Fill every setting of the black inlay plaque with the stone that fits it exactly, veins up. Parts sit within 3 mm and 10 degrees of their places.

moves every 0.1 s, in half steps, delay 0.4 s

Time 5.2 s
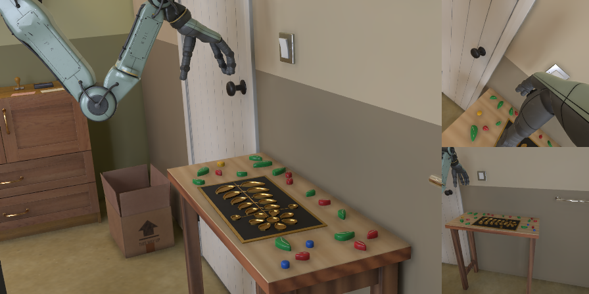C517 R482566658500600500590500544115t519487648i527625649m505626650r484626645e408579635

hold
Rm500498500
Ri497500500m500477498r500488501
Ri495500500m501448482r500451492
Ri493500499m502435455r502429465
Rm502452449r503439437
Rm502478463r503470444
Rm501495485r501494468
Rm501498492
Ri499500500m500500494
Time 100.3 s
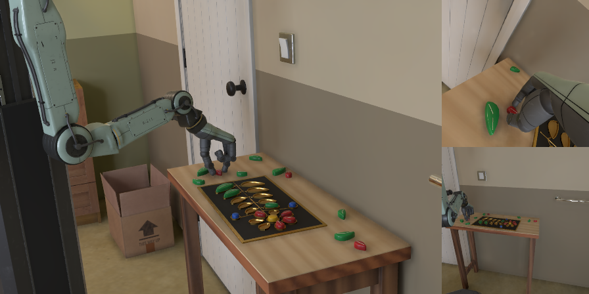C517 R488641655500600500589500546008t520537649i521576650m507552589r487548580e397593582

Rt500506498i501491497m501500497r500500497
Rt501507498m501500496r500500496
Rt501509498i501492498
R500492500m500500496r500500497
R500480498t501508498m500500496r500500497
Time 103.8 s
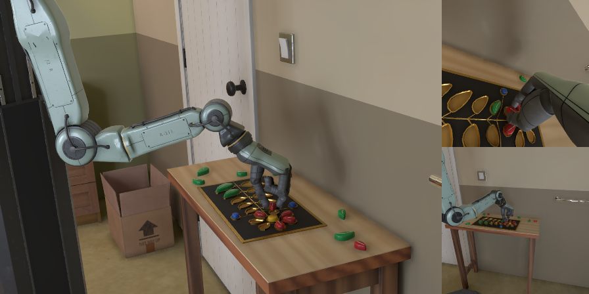C517 R522637572500600500599500486004t520539649i521572651m509552581r486550572e407592577

hold
hold
hold
R500500500t500502499i500498499
R500502500t501500500i500499500
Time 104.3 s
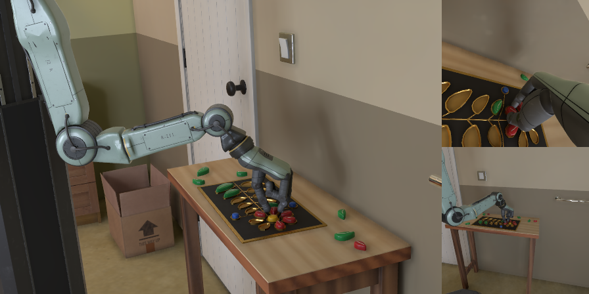C517 R523639572500600500599500485004t520539649i521572651m509552581r486550572e407592577

Rt500499500i500501500
R498500500i500501500
Rt500499500i500501500
R498498500t500499500i500502500
R498490500t500497500i499504500
R500480500i499505500m500500502r500499502
R502466500t499499500i499503500m500500503r500499505
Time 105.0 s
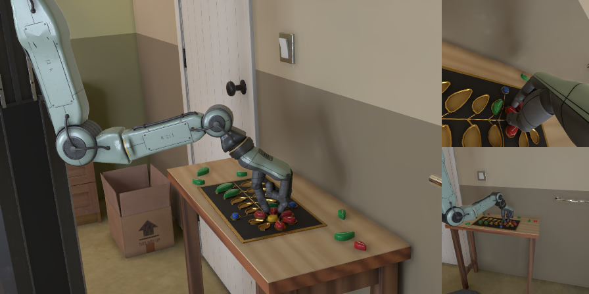C517 R523640572500600500599500485006t520537649i521573651m509552581r486550572e407592577

R508460500r500499506
R526466494502502500500m499500503r500499505
R546476488506504499500
R568490481510504500500i500499499m500500503r500500502
R588500473511506498500m500500503
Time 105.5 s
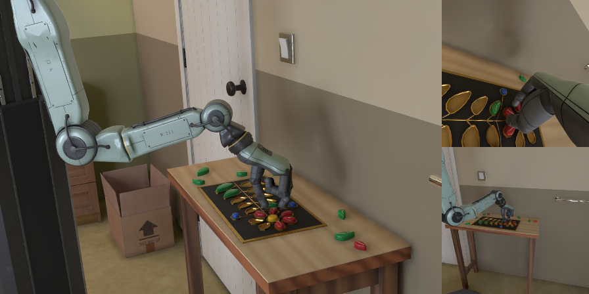C517 R522635572500600500599500485011t520535649i520578651m509552583r486549574e407592577

R601508470511508496500
R603512473513508497500m500500503
R595516473511508496500
R579518477510506494500
R551514485505504495500
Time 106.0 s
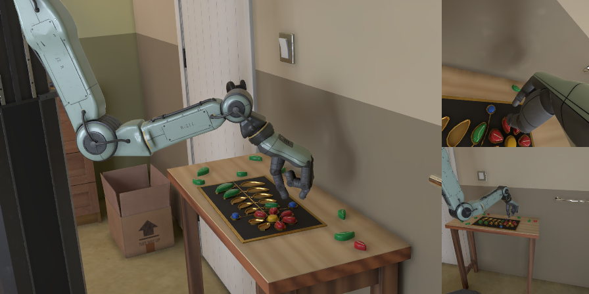C517 R538630568500600506598501481010t519535649i521577650m508552587r486548579e423588575

R529508492503504497500
R511504496
R502502499
hold
hold
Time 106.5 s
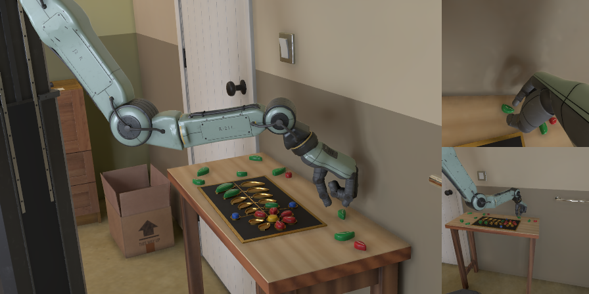C517 R561634562503599516597501476010t519535649i521577650m508552590r486548580e444579570

R501504504t500497500i499503500
R501508506
R502512509500498500500i500503500
R502518509
R503522507
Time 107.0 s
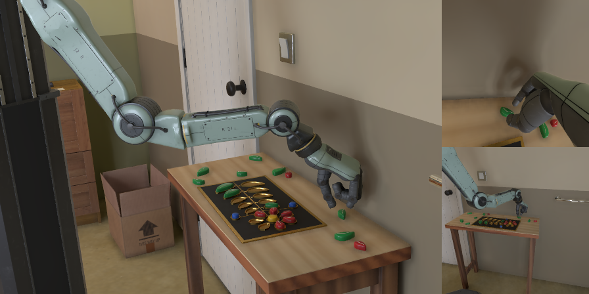C517 R562635562504599517597500475010t519535649i521577650m508552590r486548580e445578569

R501520504500500498500
R500514502
R500508500
R500504500
hold
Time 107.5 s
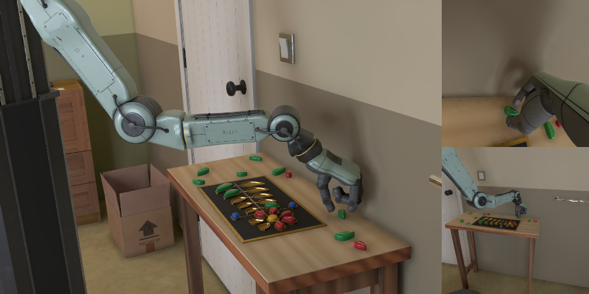C517 R563639564504599517597501476015t519532649i521580650m508552590r486548580e445578570

hold
Rt500504500i500498500
Rt500505500i500496500
Rt500505500
Rt500505500i500496500
Rt500505500i500496500
Rt500505500i500496500
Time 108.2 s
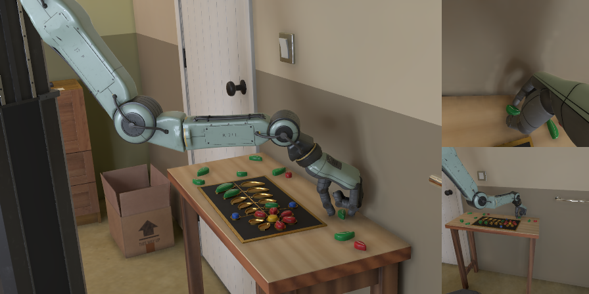C517 R563641564504598517597500476014t519533649i521580650m508552590r486548580e445578570

Rt500505500i500496501
Rt500506499i500501500
Rt500504499i500497499m500500499
Rt500507497i501493497m500500496r500500497
R500498500i501491498
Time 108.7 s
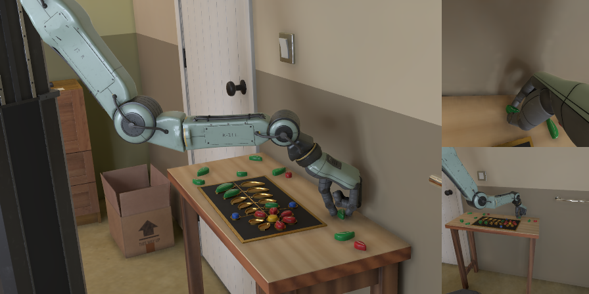C517 R563641564504598517597500476005t519539649i521574650m508552590r486548580e445578570

R500486500t500508498m500500496r501500496
R500470500t501505499i501495499m500500496r501500496
R496456501t500504499i500497499m500500496
R482454506500506500500m500500496r500501497
R461464516500512500500t500504499m500500498
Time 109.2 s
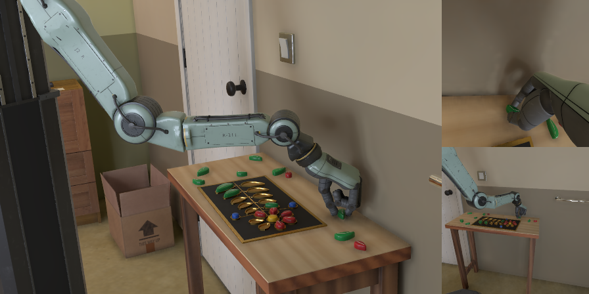C517 R563641564504598517597500476003t519540648i521573650m508552587r486549577e445578570

R436480526500520500500t501505499i501495499
R412492535500528502500t501506499m500500499
R394500541500534502500t501507498i501493498m500501498r500501498
R380502546500538500500i501492498m500501497
R374506548500540502500t500508498m500501497r500501497
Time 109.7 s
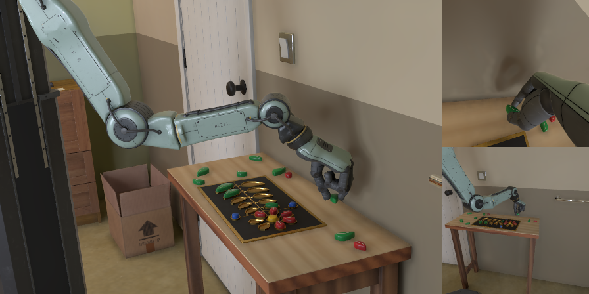C517 R557631567506598516595499469004t519540649i521573650m508553581r487549573e440581572

R376512549501540502500m500500497r499501497
R384518547501536502500
R398522540500532502500
R421520531500524502500
R450516521501516502500
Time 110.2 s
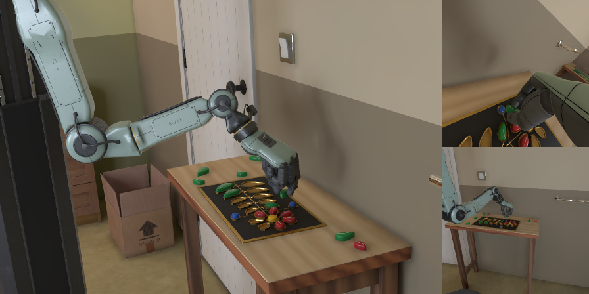C517 R529630577511598514581499442004t520540649i521573650m508554579r487551570e412591579

R475510511501508502500
R491506504t501506498i501494498m500501499
Rt501504499i501496499m500500501r500500501
Rm500500503r501499502
Rt500504499m500499504r501499503
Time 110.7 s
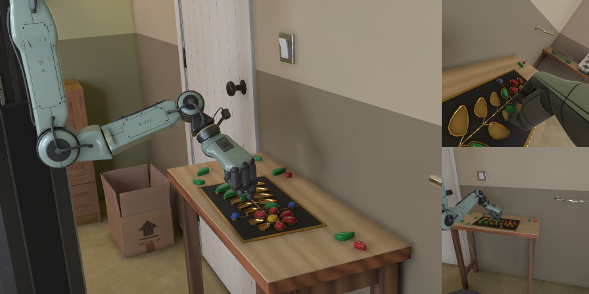C517 R505635587515598511562499422003t519540649i521573650m509553577r486551568e393593578

Ri500496499m500499504r500499503
R500506500
R500512500501498502500
R500518500501496502500
R500518500500496500500
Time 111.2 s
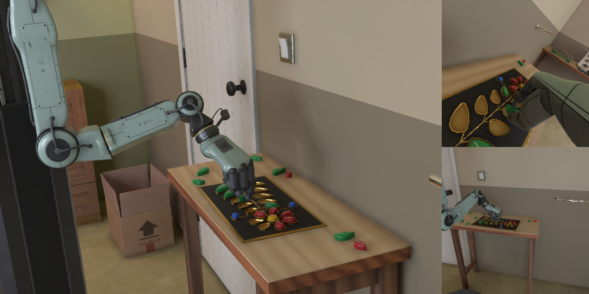C517 R504635587514598511562500422004t520540649i522573650m509553580r487550570e392593578

R500514500
R500508500
R500504500
hold
hold
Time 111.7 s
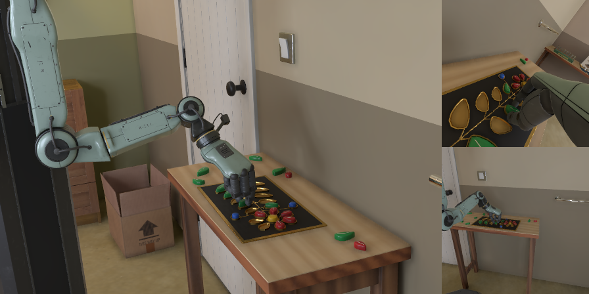C517 R504639587513599511564501423004t520540649i521573650m509553581r486550572e392593577

R500502500t500503499i500497499r500500501
Rt500501500i500499500
Rt500499500i500501500r500500499
Rr500500499
R500502502t500499500i500501500
Rt500499500i500502500
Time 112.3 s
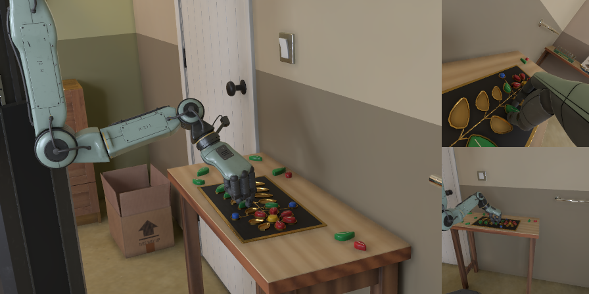C517 R504640587513599511564500423004t520540649i521573650m509553581r486550572e392593577

R500492500t500497500i499504500
R500480500t500496500i499505500
R500466502m500500501r500500501
R496458507500498500500i500501500m500500503r500499504
R489464528500496502500r500499506
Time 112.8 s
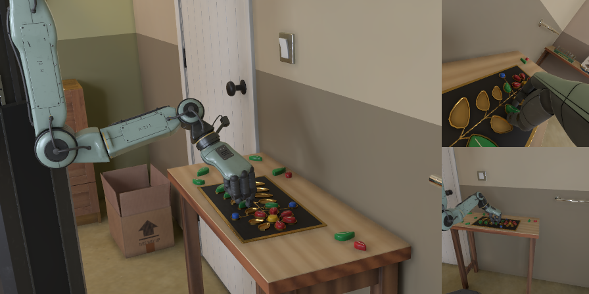C517 R504640587513599511564500423006t519538649i521574650m509553581r486550572e392593577

R482476551497492503500m499500503r500499506
R472488578495488503500m499500503
R460496600495484505500r500500502
R455500613494482507500m500500503
R454502619496482507500m500500503
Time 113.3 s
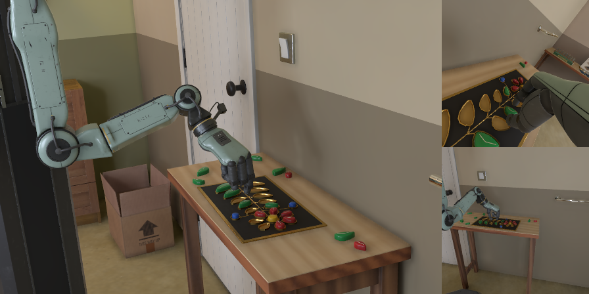C517 R502631591512599511565501424012t519534649i521579650m509552584r486549576e392593578

R453502622496480507500
R453502622494480507500m500500502
R450508624494480507500
R451514622497480505500
R458518609497482505500
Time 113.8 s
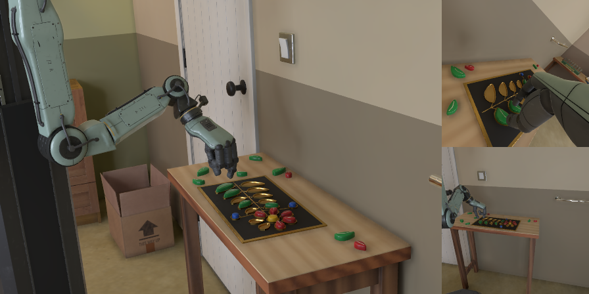C517 R490630620507600507576499435012t519534649i521578650m508552588r486549579e395593579

R464520592497486505500
R475516564497490503500
R487510536499494504500
R494506515501496502500
hold
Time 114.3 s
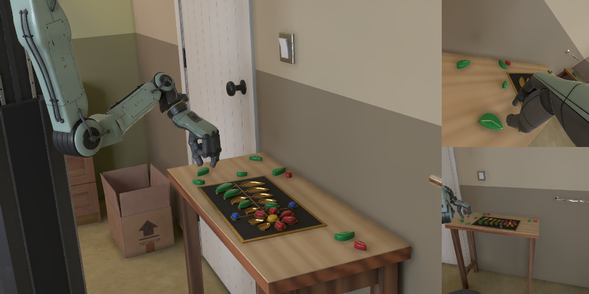C517 R479633650503600501586499449012t519534649i521578650m508552590r486549579e402592590

hold
hold
R502502500t500499500i500501500
R501504502t500495500i499504500
R501508502t500494500i499506500
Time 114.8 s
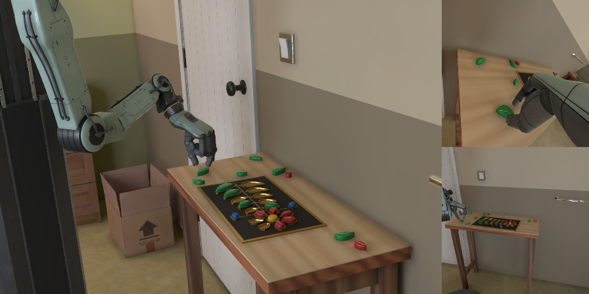C517 R475635659501600500588499453012t519534649i521578650m508552590r486549579e403591596

R501512502500502502500
R501516502t500497500
R501516504
R500516502
R500512500
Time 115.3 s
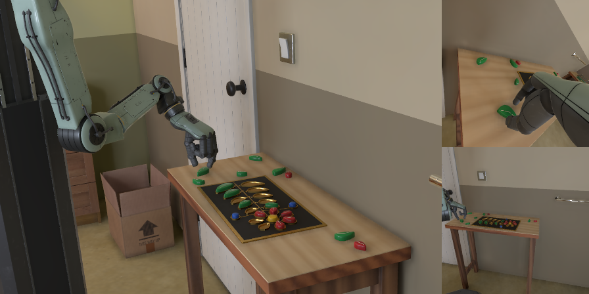C517 R475637660500600500588500453018t519530649i520583650m508552590r486549579e403591596

R500510500
R500506500
hold
hold
Rt500505500i500496500
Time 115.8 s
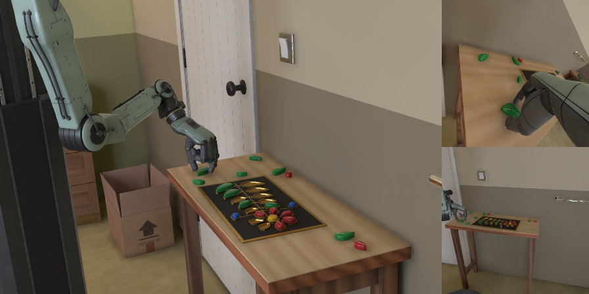C517 R475641660500600500588500453021t519528649i520584650m508552590r486549579e404590597

Rt500507500i500494500
R500502500
Rt500505500i501493500
Rt500505500i501493500
Ri501492500
Rt501502499i501494498m500500499
Rt501506498i502491497m500500497r500500498
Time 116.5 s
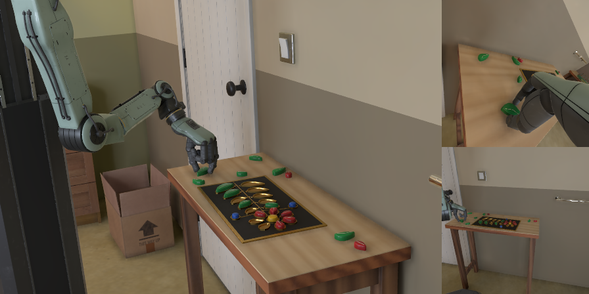C517 R475641660500600500588500453014t519534649i520581651m508552590r486549579e404590597

R498498500t501508497m500499496r500500496
R500488500t501510498i501492498m500500496
R500472500m500500496r500500497
R502456499500498500500m500500496r500500497
R508454494500490500500
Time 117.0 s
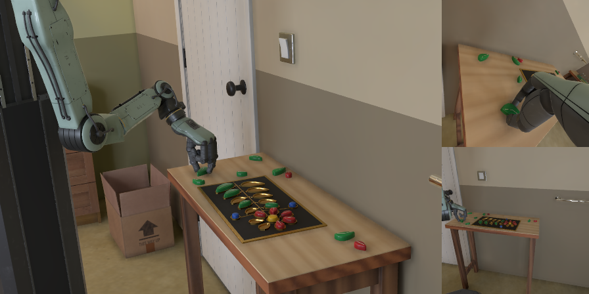C517 R475641660500600500588500453011t520534649i521577650m508552589r486549579e404590597

R513466487500480500500m500500496r500501497
R522480476500466500500m500500496r500501497
R532492468500454500500
R537498464500446500500m500500497r500501497
R538500462500444498500
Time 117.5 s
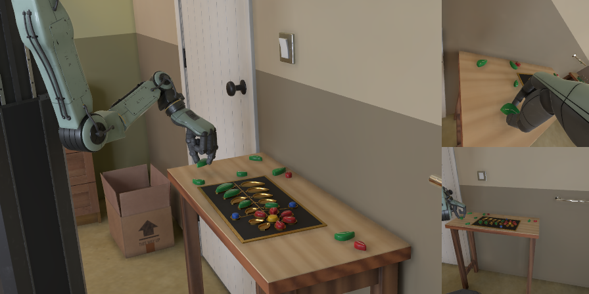C517 R476633660500600500590500456010t520535649i521577650m508552583r486549573e404590596

R537500464500446498500m500501498r500501498
R537500465502448499500
R536500467502450499500
R534502467500452498500m500501499r500501499
R532500468500452500500
